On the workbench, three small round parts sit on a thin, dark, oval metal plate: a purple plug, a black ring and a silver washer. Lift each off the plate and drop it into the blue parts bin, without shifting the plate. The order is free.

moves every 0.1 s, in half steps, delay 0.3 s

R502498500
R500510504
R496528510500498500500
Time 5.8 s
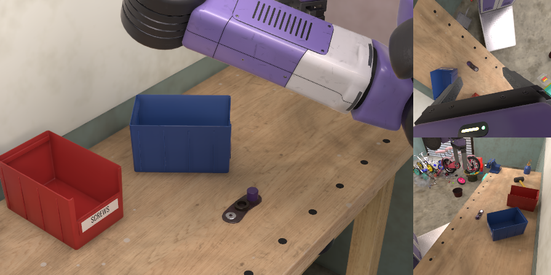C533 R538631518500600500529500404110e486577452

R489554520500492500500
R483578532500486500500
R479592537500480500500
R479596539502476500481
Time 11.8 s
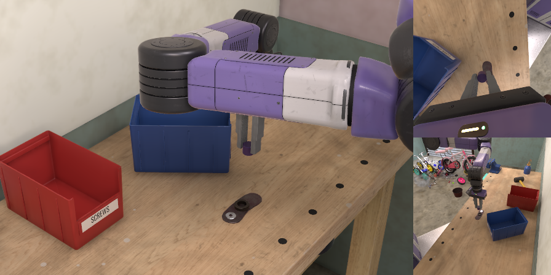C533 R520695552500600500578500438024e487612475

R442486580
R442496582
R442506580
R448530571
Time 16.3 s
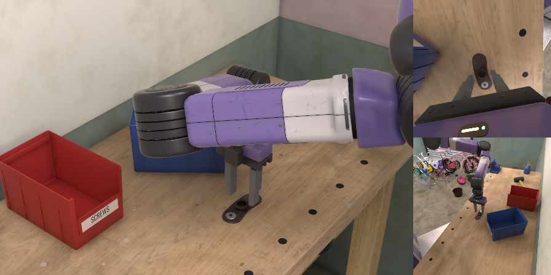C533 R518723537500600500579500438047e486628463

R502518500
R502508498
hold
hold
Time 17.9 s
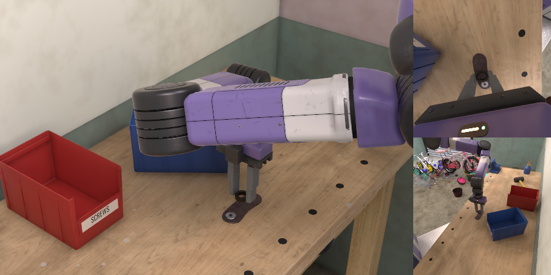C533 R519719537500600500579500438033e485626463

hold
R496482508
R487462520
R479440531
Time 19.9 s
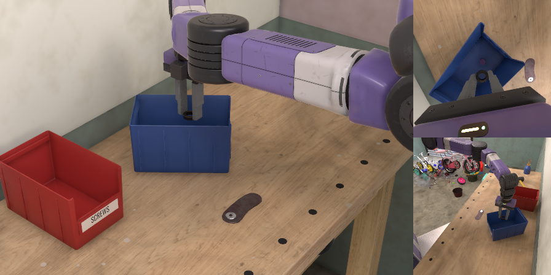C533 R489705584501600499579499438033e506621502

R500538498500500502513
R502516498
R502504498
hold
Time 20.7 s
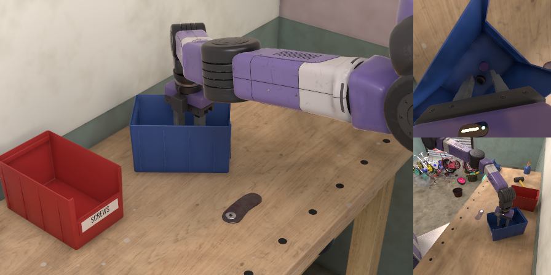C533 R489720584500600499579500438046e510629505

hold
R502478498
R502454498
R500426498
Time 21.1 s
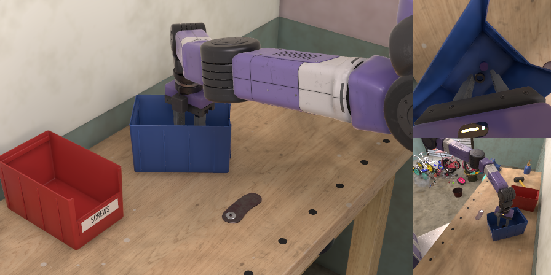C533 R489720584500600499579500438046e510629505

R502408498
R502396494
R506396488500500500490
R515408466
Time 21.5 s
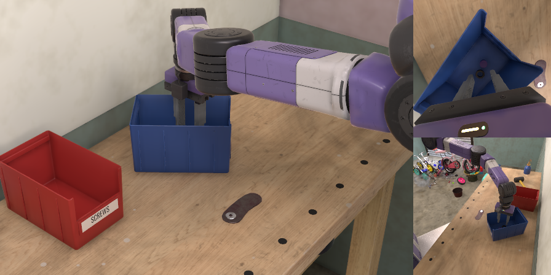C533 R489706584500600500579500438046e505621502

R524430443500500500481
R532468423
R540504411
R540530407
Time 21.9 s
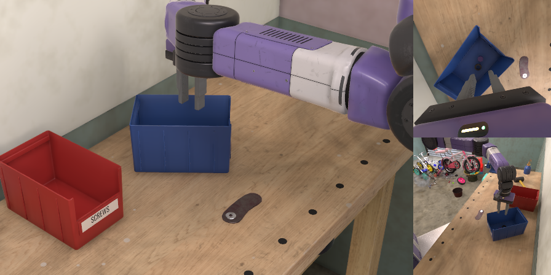C533 R492687577499600500579501438027e497610492

R538544411
R538556415e474536429
R536562421
R534566425
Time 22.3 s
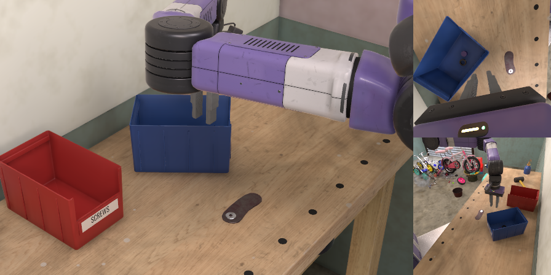C533 R500692558499600500579501438027e487610475

R532568429
R530572431
R528572435
R523570447
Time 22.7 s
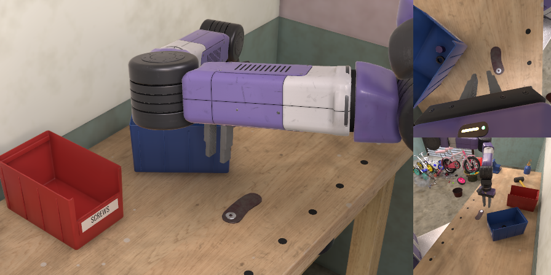C533 R507706542499600500579501438027e484619462

R519564460
R511550478
R506534490
R502516496
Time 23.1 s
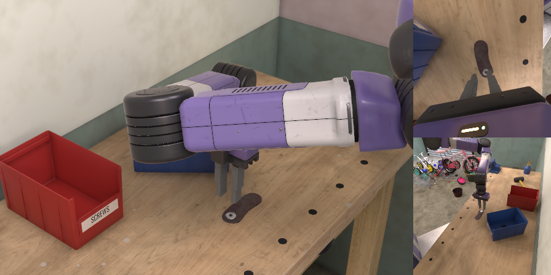C533 R512722530499600500579501438027e484627454

hold
R500498500
hold
hold
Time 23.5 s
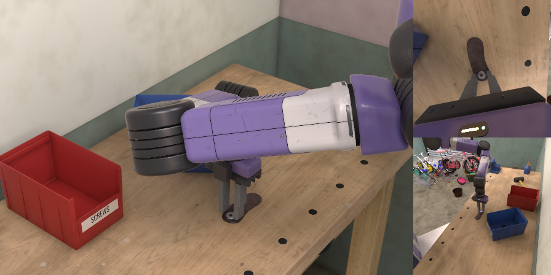C533 R512727529499600500579500438027e484630454

hold
R502498500
R502502500
R502504500
R500504500
R500502500
R502502500
R502502500
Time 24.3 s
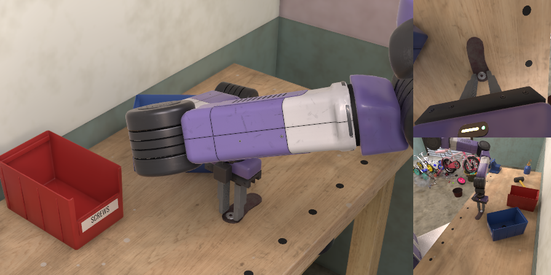C533 R512728529499600500579500438027e485631454

R500504500
R500504500
R502498500
hold
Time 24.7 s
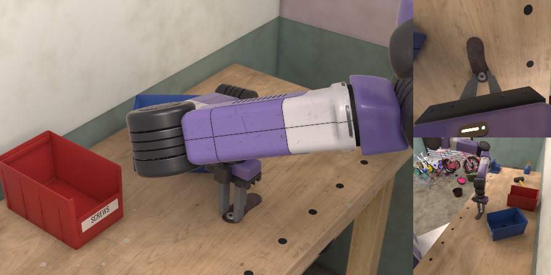C533 R512729529499600500579500438027e485631454

hold
hold
hold
hold
R500498498500500500491
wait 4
R502498500
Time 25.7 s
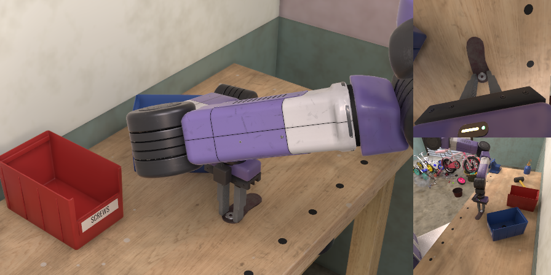C533 R512729529500600500579500438022e485631454

R502496500500500500494
R502484500
R500470500
R500456500
R502450498
R502466498
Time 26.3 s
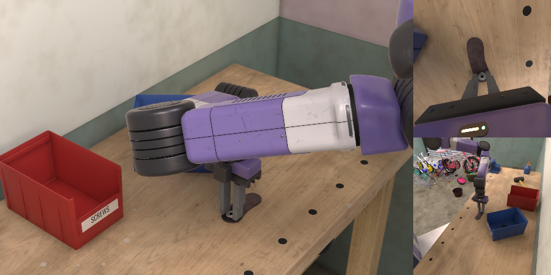C533 R512726529500600500579500438022e484630454

hold
hold
hold
hold
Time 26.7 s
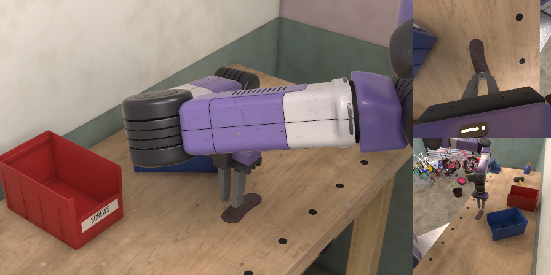C533 R512719529500600500579500438022e483626453

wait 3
R494484514
R483468530
R473448547
R464434561502502500500
R458426569504500502500
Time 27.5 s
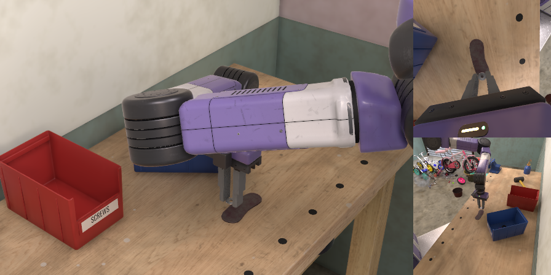C533 R511718531500600500579500438022e483624456

R458426571504500502500
R458428573504500502500
R456430575504500504500
R452436577504500504500
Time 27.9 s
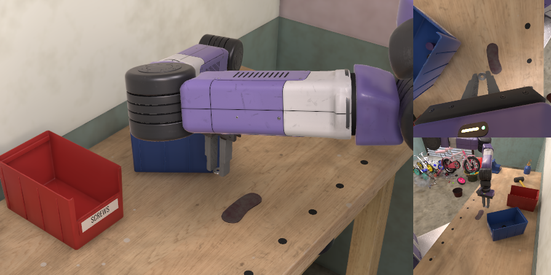C533 R503704545499600501579501438022e484616464

R450444581
R448460587504500502500
R448480589506500504500
R454520579
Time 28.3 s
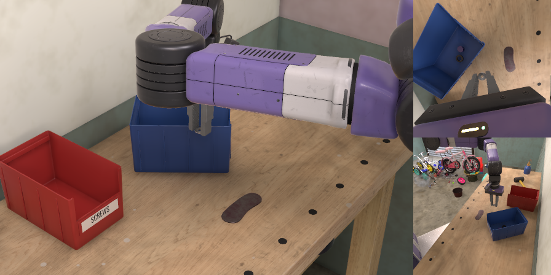C533 R493690562498600503578504438022e488609477

R462558565504500504500
R473588543504500504500
R483600524504500504500
R494598510
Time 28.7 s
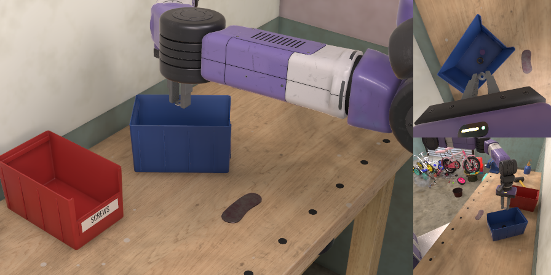C533 R482690580498600505578505438022e498613494

R498586502
R500564498
R502542498502500502513
R502520498
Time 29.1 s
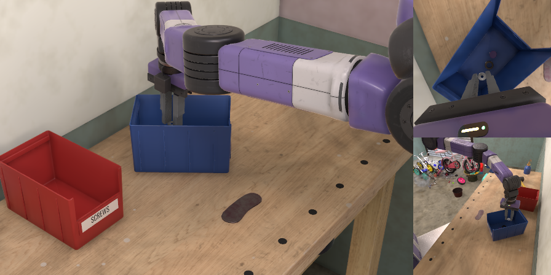C533 R479711585496600507578507438022e505625500

hold
hold
hold
hold
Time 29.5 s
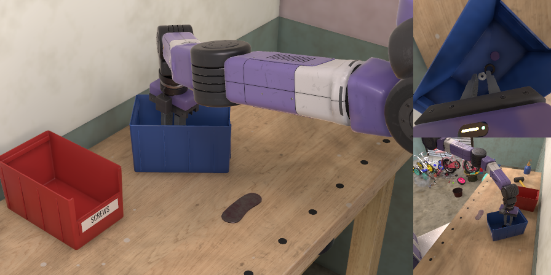C533 R479719585495600508578509438035e506628501

hold
hold
R500494498
hold
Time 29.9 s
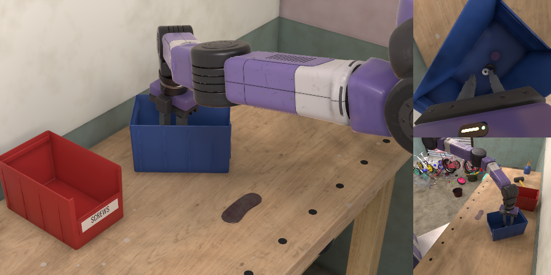C533 R479719585495600508578509438035e506628501

R502496498
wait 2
R500480498
R502458498
R502432498
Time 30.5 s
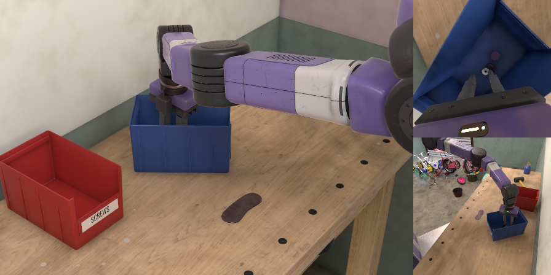C533 R479719585495600508578509438035e506628500

R502414498
R500402498
R504400496498500498525
R506402490
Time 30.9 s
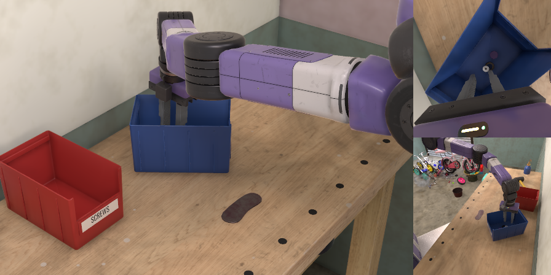C533 R479706585495600508578509438035e502621498

R510408486
R512430484
R508454486
R506476492
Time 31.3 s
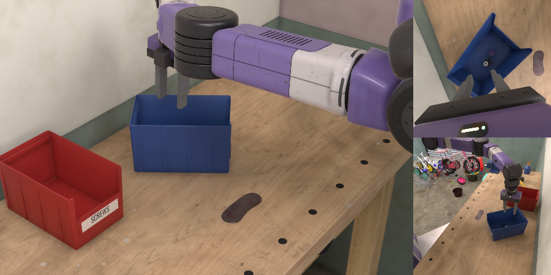C533 R480685583495600507578508438060e498609495

hold
hold
hold
R502498498
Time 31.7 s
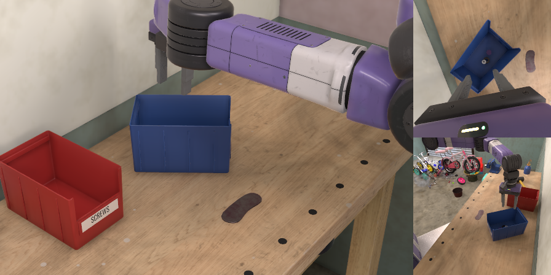C533 R481679582496600507578508438060e497606493

hold
R502498498
hold
R502498498
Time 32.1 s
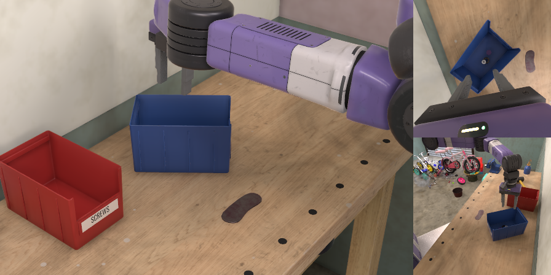C533 R481679582496600507578508438060e497606493

hold
hold
R502496498
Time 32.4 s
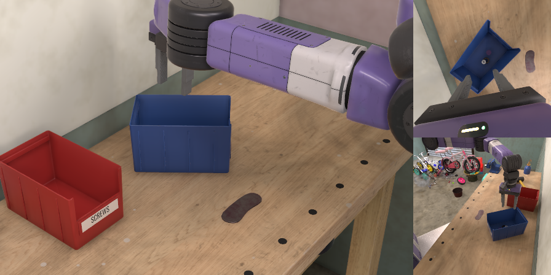C533 R481680582496600507578508438060e497606493

done
